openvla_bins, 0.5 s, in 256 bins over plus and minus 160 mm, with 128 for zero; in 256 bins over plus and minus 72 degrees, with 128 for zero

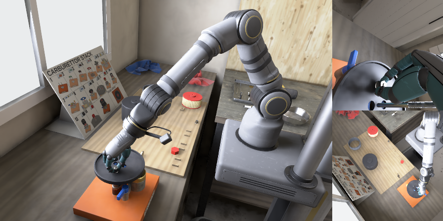R -136 154 645, -19 78 60, -78 25 -57, 1, tips 13 29 104, 14 49 105, 5 37 56. Base. Camera 1430, 9 -87 -49

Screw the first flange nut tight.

128 128 128 125 155 144 0 128 128 128 128 128 128 128 129 126 128 128 128
